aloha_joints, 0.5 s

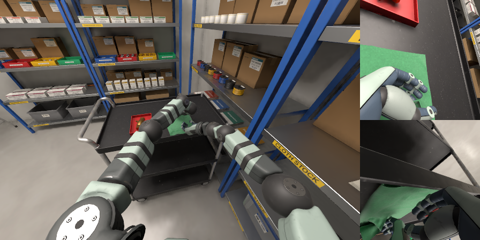R joints 89 -15 87 44 26 -15 143, 603 281 904, 72 68 -11, -58 50 -64, 17, tips 13 24 104, 17 54 105, 4 55 105, -11 55 102. L joints 85 25 113 37 61 67 76, 715 424 904, 86 47 -22, 48 -54 69, 25, tips 12 -21 104, 18 -58 105, 4 -58 105, -11 -58 102. Torso joints 615. Head 32 39. Camera 129 47 1359, 66 41 -63, 52 -85 0
[1.482, 0.445, 1.972, 0.653, 1.066, 1.178, 1.319, 0.31, 0.012, -0.021, 0.104, 0.018, -0.058, 0.105, 0.004, -0.058, 0.105, -0.011, -0.058, 0.102, 1.557, -0.257, 1.513, 0.761, 0.454, -0.266, 2.492, 0.22, 0.013, 0.024, 0.104, 0.017, 0.054, 0.105, 0.004, 0.055, 0.105, -0.011, 0.055, 0.102, 0.615, 0.551, 0.680]

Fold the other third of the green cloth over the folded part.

[1.480, 0.479, 1.957, 0.713, 1.147, 1.211, 1.330, 0.32, 0.012, -0.020, 0.104, 0.018, -0.058, 0.105, 0.004, -0.058, 0.105, -0.011, -0.059, 0.102, 1.554, -0.139, 1.548, 0.991, 0.470, -0.153, 2.517, 0.29, 0.013, 0.020, 0.104, 0.017, 0.058, 0.105, 0.004, 0.059, 0.105, -0.011, 0.059, 0.102, 0.615, 0.551, 0.680]
